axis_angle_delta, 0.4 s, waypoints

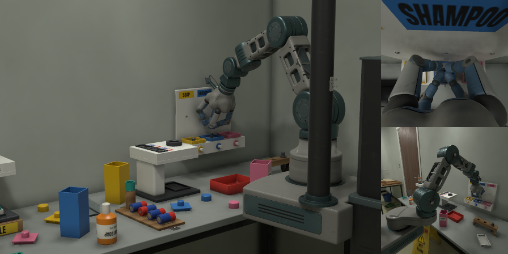R 692 -249 181, 55 -8 -83, -64 -67 -36, 11, tips 0 -19 153, 15 0 151, 0 11 151, -11 0 151. Base. Camera -803 1274 528, 71 -68 -16, -69 -72 -1

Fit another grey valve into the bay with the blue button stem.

position: 0.0 0.0 0.2; rotation: 0.14 0.99 -0.04 0.1; gripper: 1.8; thumb: 0.0 -0.1 0.5; index: 0.6 0.0 0.6; middle: 0.0 0.4 0.6; ring: -0.4 0.0 0.6
base: 0.0 0.0 0.0
